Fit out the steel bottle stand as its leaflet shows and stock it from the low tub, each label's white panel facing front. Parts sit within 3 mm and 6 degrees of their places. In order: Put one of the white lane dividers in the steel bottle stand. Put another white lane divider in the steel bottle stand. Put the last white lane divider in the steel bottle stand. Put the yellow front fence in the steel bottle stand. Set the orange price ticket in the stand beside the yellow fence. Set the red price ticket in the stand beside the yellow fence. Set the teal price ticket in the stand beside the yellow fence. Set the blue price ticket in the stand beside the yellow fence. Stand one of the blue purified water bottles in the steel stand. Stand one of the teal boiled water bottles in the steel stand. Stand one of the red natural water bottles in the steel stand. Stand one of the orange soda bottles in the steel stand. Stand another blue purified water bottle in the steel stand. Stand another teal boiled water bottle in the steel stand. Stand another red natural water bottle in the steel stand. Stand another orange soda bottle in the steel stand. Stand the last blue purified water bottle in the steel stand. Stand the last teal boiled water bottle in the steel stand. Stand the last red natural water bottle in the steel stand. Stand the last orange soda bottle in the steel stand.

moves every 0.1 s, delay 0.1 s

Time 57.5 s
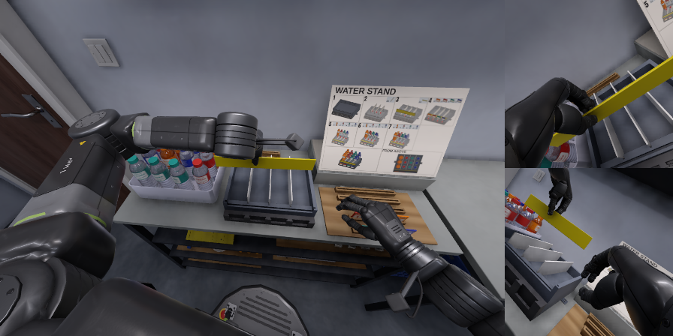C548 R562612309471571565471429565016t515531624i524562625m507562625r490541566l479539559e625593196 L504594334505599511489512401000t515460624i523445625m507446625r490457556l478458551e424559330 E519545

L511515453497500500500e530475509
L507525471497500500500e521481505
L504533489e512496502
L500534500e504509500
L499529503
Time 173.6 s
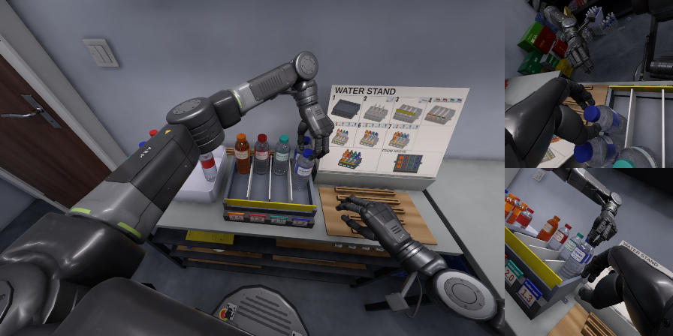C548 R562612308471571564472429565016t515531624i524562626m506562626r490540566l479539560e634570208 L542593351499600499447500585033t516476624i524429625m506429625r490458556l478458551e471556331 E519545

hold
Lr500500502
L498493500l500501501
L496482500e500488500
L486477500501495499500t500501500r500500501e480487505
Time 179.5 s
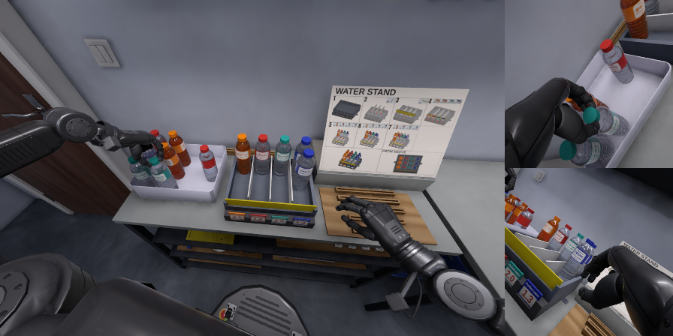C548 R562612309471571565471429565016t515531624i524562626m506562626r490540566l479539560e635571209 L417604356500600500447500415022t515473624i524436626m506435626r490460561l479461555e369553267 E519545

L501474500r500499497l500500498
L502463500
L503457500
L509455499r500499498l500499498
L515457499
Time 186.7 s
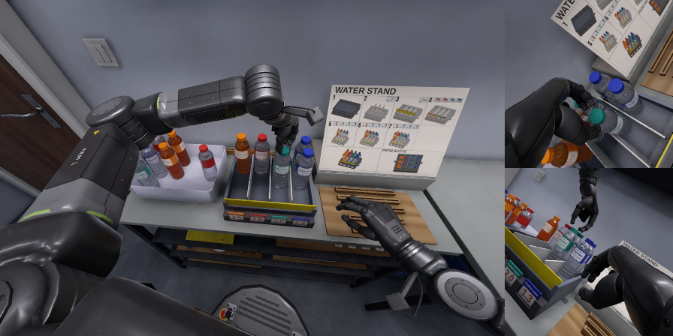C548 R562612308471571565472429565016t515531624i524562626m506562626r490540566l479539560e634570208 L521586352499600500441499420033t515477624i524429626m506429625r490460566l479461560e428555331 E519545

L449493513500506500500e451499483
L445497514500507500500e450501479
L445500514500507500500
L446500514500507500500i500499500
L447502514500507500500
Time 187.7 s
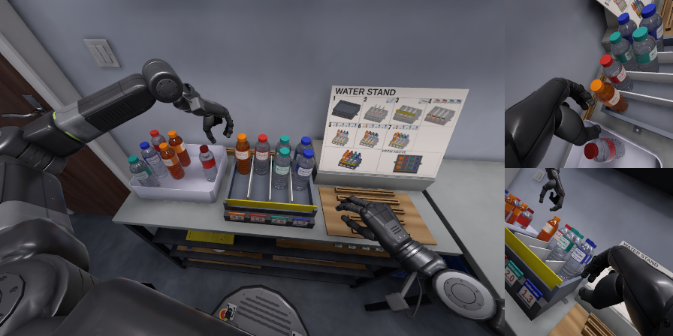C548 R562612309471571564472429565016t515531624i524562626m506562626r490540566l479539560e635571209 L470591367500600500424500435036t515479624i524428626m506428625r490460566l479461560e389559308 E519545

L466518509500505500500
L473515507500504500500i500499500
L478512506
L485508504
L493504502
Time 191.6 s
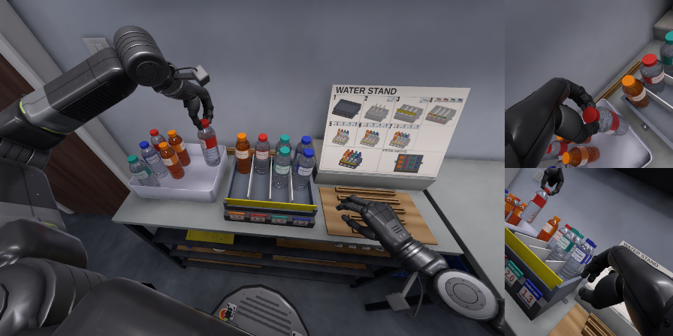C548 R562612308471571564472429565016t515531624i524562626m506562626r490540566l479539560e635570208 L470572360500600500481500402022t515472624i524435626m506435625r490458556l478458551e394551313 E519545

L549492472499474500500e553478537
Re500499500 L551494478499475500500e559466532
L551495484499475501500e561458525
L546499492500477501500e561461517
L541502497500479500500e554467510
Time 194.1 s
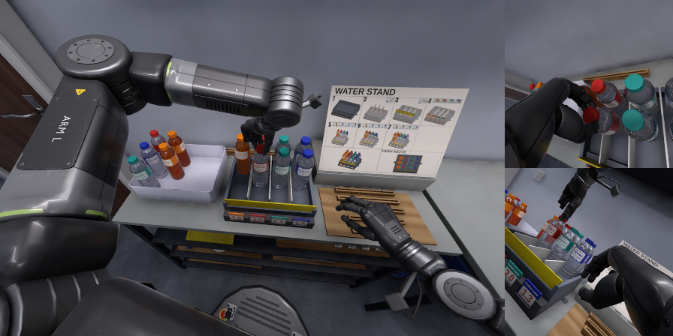C548 R562612309471571564472429565016t515531624i524562626m506562626r490540566l479539560e635571208 L507592354500600500546500411022t515472624i524435626m506435625r490458556l478458551e440530330 E519545

L500498500500499500500
L500499501
L501501501500498500500
L500501501
L500501501
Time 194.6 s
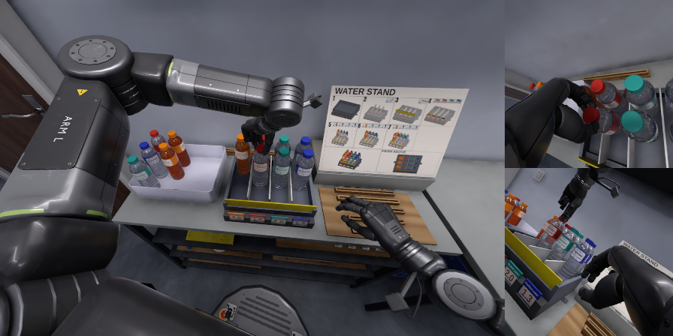C548 R562612309471571564472429565016t515531624i524562626m506562626r490540566l479539560e635571208 L508592354500600500547500412022t515472624i524435626m506435625r490458556l478458551e442531330 E519545

L499500500
L499501499
L499502499t503477492i498513496m499512495
L499501498t501492498i499504499m500504499
L500499498t500501500i500499500m500499500
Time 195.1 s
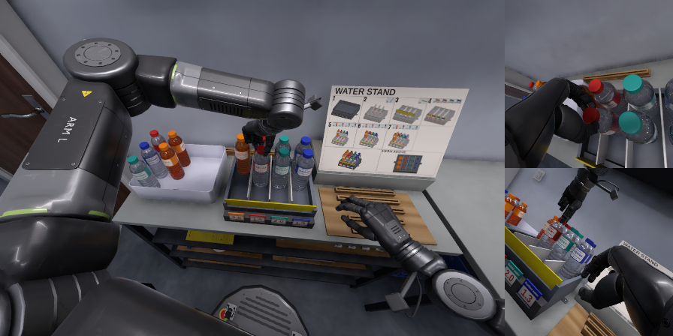C548 R562612309471571564472429565016t515531624i524562626m506562626r490540566l479539560e635571208 L508594354500600500547500412023t515472624i524435626m506434625r490458556l478458551e442532330 E519545

L500499498t500501500
Lt500501500i500498500m500498500
Lt500501500i500498500m500498500
Lt500504500i500494500m500495500r500501501l500501501
Li500496500m500495500r501503503
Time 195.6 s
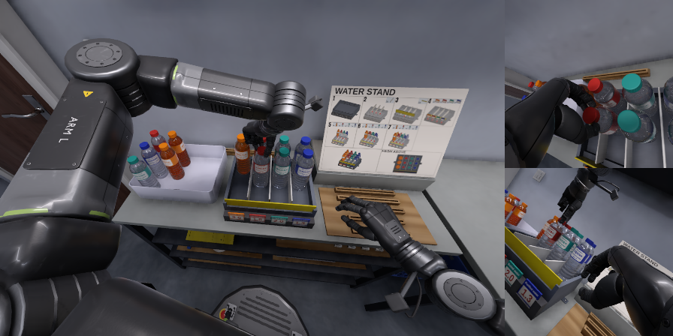C548 R562612309471571564472429565016t515531624i524562626m506562626r490540566l479539560e635571209 L508594354500600500547500412028t514475624i524432626m506431626r490458556l478458551e442532330 E519545

Lt501502500i500497499m500496499r500502506l501502505
Li500500499m500500499l501501504
Lm500502500
Lr500500502l500500502
Lr500500502
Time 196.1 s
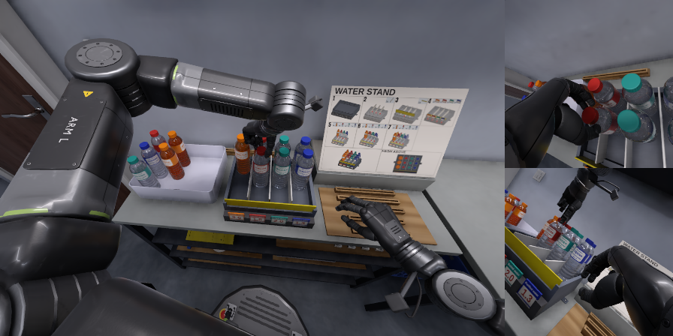C548 R562612309471571564472429565016t515531624i524562626m506562626r490540566l479539560e634571209 L508594354500600500547500412034t515477624i524429625m506429626r490460563l478460556e442532330 E519545

Ll500500502
Lr500500502
Lr500500502l500500502
L498493499r500500502
L497481500
L486475502500504500500l501500501
L469479506500509500500
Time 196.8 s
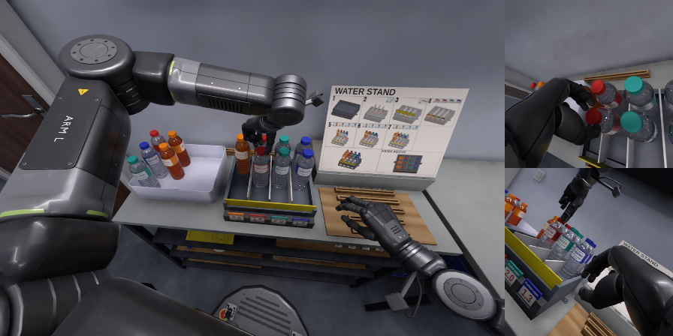C548 R562612309471571564472429565016t515531624i524562626m506562626r490540566l479539560e634571208 L506588354500600500546500411033t515477624i524429625m506429626r490460566l478461559e440529329 E519545

L453488509500513500500e443498487
L444495512500515500500e434505482
L441501512500516500500t500501500i500499500m500499500e432512477
L442504512500516500500e433518472
L443506512500516500500e437520467
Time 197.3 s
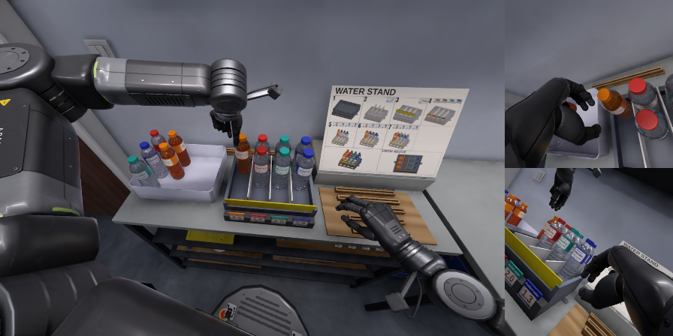C548 R562612309471571564472429565016t515531624i524562626m506562626r490540566l479539560e635571208 L481586360500600500522500402035t515478624i524428625m506429626r490460566l479461559e409533320 E519545

L443508512500516500500
L443509512500516500500
L443511511500516500500
L442511512501516500500m500499500
L443511512501516500500
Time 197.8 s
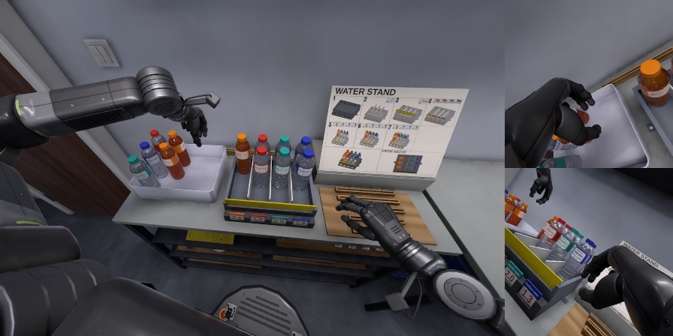C548 R562612309471571565472429565016t515531624i524562626m506562626r490540566l479539560e635571209 L449592367500600500491500400035t515478624i524428625m506428626r490460566l479461559e383546300 E519545

L445511512500516500500
L448511511500515500500
L453509511500514500500t500501500i500499500
L459507509500512501500
L466506508500509501500
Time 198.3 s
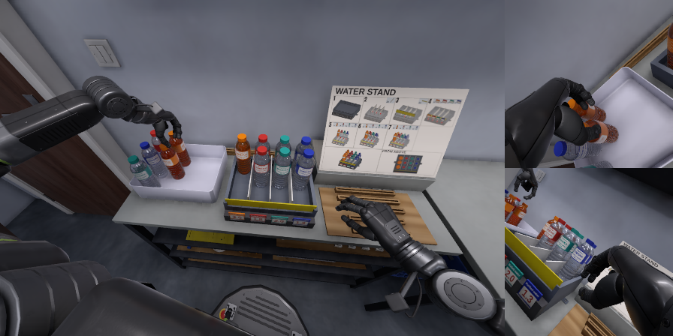C548 R562612309471571565472429565016t515531624i524562626m506562626r490540566l479539560e635571209 L427596372500600499469500405036t515479624i524427625m506427626r490460566l479461559e374554286 E519545

L472505506501506500500
L482503504501503500500
hold
hold
hold
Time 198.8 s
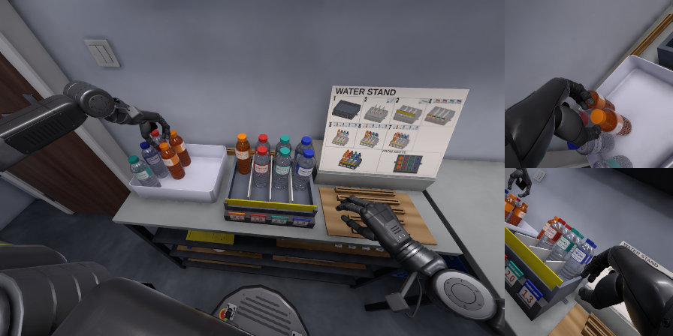C548 R563612309471571565472429565016t515531624i524562626m506562626r490540566l479539560e635571209 L419598374500600500464500407037t515479624i524427625m506427626r490460566l479461559e373555283 E519545

hold
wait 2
L502500501
hold
L502500501
hold
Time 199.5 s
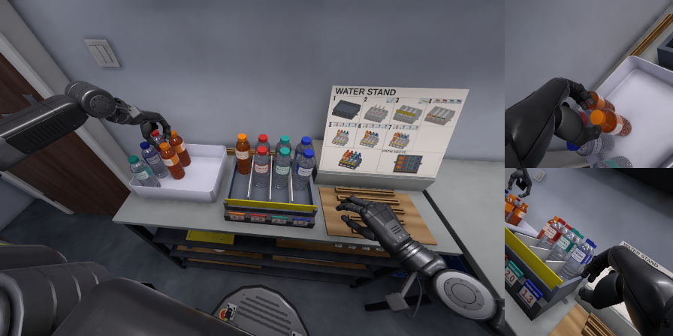C548 R562612309471571565472429565016t515531624i524562626m506562626r490540566l479539560e635571209 L419598374500600500464500407037t515479624i524427625m506427626r490460566l479461559e373555283 E519545

hold
hold
L501507500
L500514500
L500518500499500500500
L499514501
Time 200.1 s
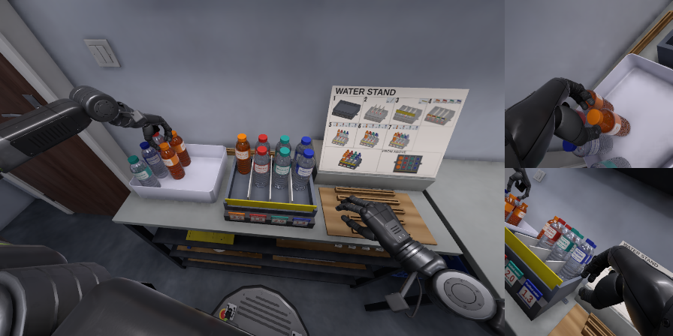C548 R562612309471571565472429565016t515531624i524562626m506562626r490540566l479539560e635571209 L419604374500600500464500407037t515479624i524427625m506427626r490460566l479461559e373556283 E519545

L500508501
hold
hold
Lt500497500i500502500m500504500
Lt500491500i500508500m500509500
Lt500488500i500511500m500513500
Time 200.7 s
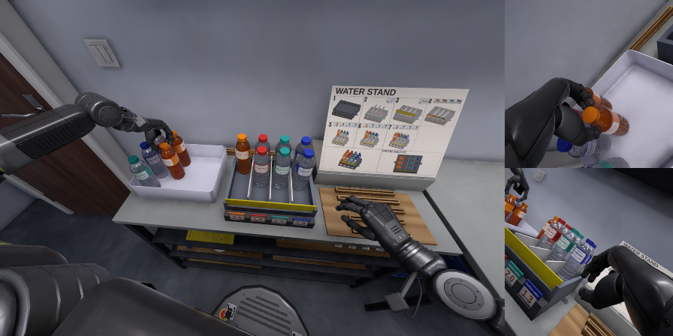C548 R562612309471571565472429565016t515531624i524562626m506562626r490540566l479539560e635571209 L419605374500600500464500407031t515476624i524430625m506431626r490460566l479461559e373556283 E519545

Lt500490500i500511500m500506499
Lt500495498i499500499
Lt502482494i498503498m500508495r500500497l500500498
Lt503473489i498508496m500513493
Lt502480493i499508498m500511495r500500497l501500497
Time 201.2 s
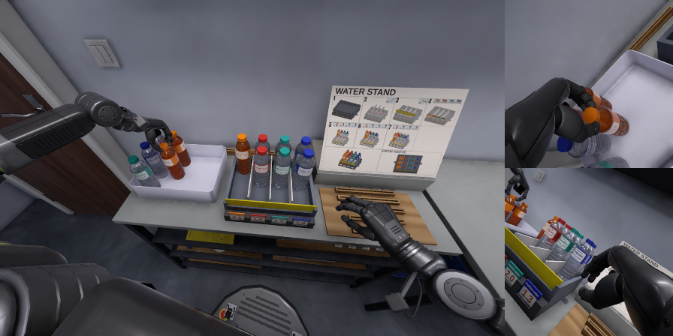C548 R562612309471571565472429565016t515531624i524562626m506562626r490540566l479539560e635571209 L419605374500600500464500407024t515472624i523434625m506433626r490460565l479460558e373556283 E519545

Lt501479493i499510497m499513495r500500497
L501495500t501480494r500500497l501499498
L501491500r500500497l500500498
L501482500t501478493i499510497m500513495r500500497l500500498
L502474500500499500500t501475491i499512497m500515494l500500498
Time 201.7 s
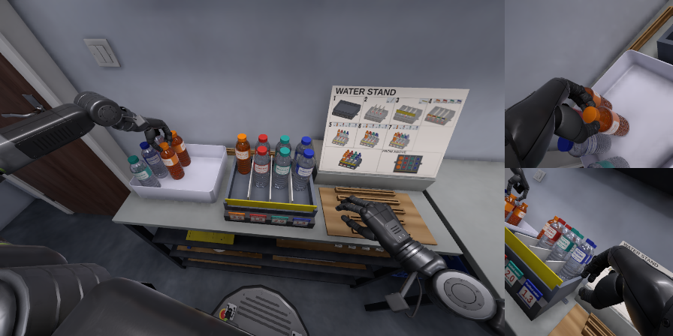C548 R562612309471571564472429565016t515531624i524562626m506562626r490540566l479539560e635571208 L419604374500600499464499407023t516472624i524434625m505434625r490460561l479460555e373556283 E519545

L502463500500498500500t501472489i498513496m500516493r500499497l500499498
L502455500500498500500t502470488i498514496m500517493l500499498
L501448500500498500500i498513496l500499498
L501444500500497500500r500499499
L501442500
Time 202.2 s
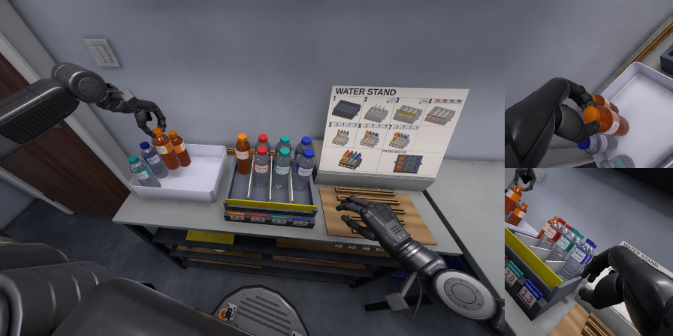C548 R563612309471571565471429565016t515531624i524562626m506562626r490540566l479539560e635571209 L419581374500600500468500405022t516471624i524434625m507434626r490459557l478459551e375553286 E519545

Re500500501 L502441500500497501500e507483513
L502440500500497501500t501471489r500499499l500499499e509479514
L501440500500497500500e511477516
L502442499500498500500e512477515
L504444499500498500500e514475516
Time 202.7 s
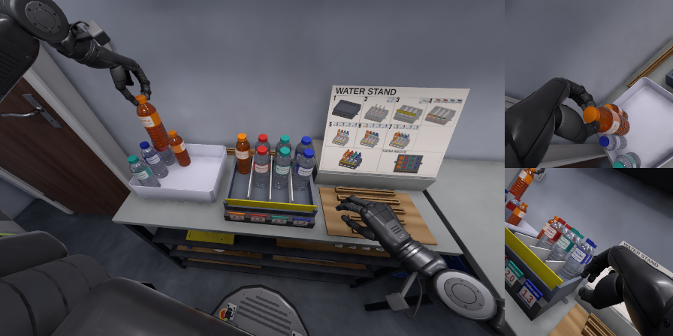C548 R562612308471571564472429565016t515531624i524562626m506562626r490540566l479539560e635570209 L419555374500600500472500404022t516471624i524435625m507434626r490458556l478458551e379543293 E519545

L510449497500497501500e515474515
L518457495500497501500e514476512
L526467493500497501500e513479509
L534474491500497500500
L542484489
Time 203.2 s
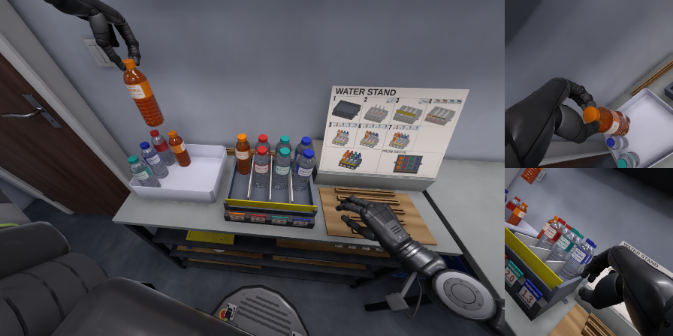C548 R562612308471571564472429565016t515531624i524562626m506562626r490540566l479539560e635570209 L428533372500600500477500403022t515471624i524435625m507434626r490458556l478458550e386532299 E519545

L549491487500498500500
L553496485500497500500
L556497484500497500500e517483510
L556498484500497500500e519481510
L556498484e523480512
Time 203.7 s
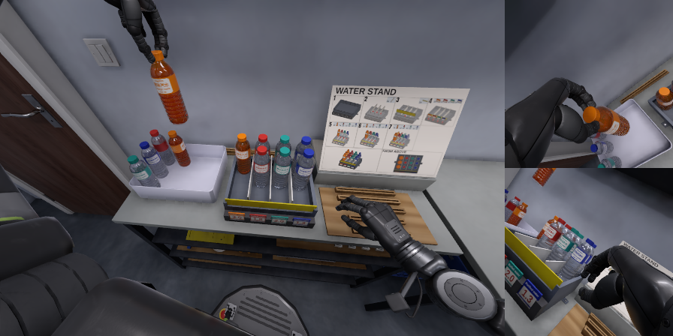C548 R562612308471571564472429565016t515531624i524562626m506562626r490540566l479539560e635570208 L454531364499600500482500402022t515471624i524435625m507434626r490458556l478458550e394524304 E519545

L555498484500498500500e526480513
L554499485500497500500e528481513
L549503486500497499500e528483512
L544508488500498499500e525487510
L536515490
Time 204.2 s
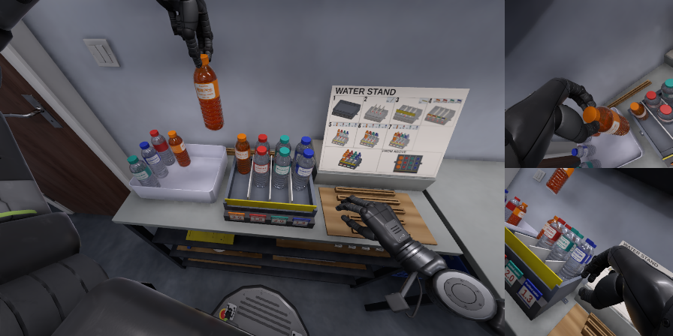C548 R562612309471571564472429565016t515531624i524562626m506562626r490540566l479539560e635570209 L478532358500600500486500401022t515471624i524435625m507434626r490458556l478458550e407515310 E519545

L529521492500499500500
L519530495
L511536497500499500500
L504543499
L501546500e492516505
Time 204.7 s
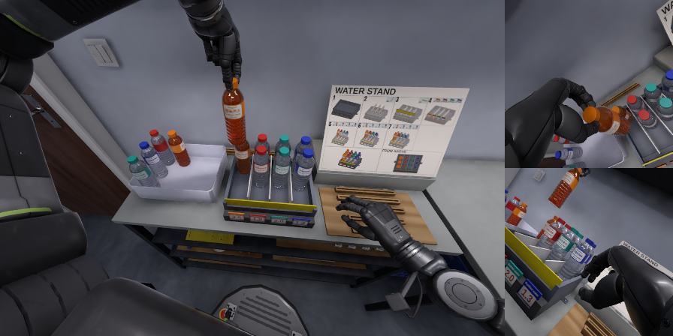C548 R562612308471571564472429565016t515531624i524562626m506562626r490540566l479539560e635570208 L489547355499600500488500401022t515471624i524435625m507434626r490458556l478458550e411519315 E519545

L499548500e492517505
L499547500e494517505
L500548500e495518506
L500548500e497520507
L500543500e498517506
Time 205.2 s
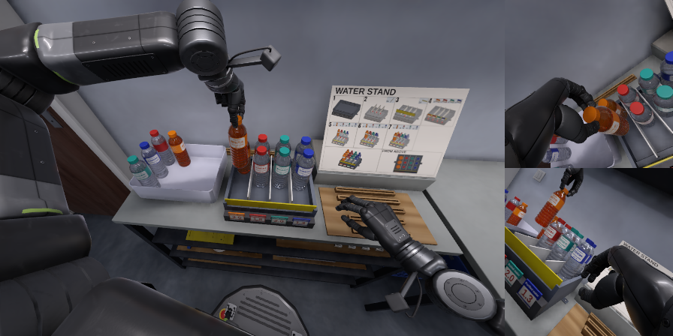C548 R562612308471571564472429565016t515531624i524562626m506562626r490540566l479539560e635570209 L490572355500600500488500401022t515471624i524435625m507434626r490458556l478458550e408528318 E519545

L499538500e499515505
L499530500e500511504
L499523500
L500515500
L500509499
